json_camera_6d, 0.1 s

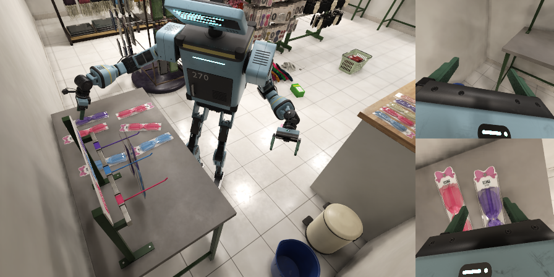R -772 -152 1330, -39 75 53, -51 -65 56, 79. L 387 60 1127, -37 83 -41, -90 -21 39, 110. Base. Camera 996, 5 -67 -74
{"right": {"position": [-0.772, -0.152, 1.330], "rotation": [-0.767, 0.045, -0.640, -0.507, -0.655, 0.561], "gripper": 0.079}, "left": {"position": [0.387, 0.060, 1.127], "rotation": [-0.239, -0.510, -0.826, -0.898, -0.208, 0.388], "gripper": 0.110}, "base": [0.000, 0.000, 0.000]}

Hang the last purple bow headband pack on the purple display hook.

{"right": {"position": [-0.771, -0.152, 1.329], "rotation": [-0.767, 0.045, -0.640, -0.506, -0.656, 0.560], "gripper": 0.079}, "left": {"position": [0.388, 0.061, 1.128], "rotation": [-0.238, -0.510, -0.827, -0.898, -0.209, 0.387], "gripper": 0.110}, "base": [-0.005, -0.013, -0.001]}
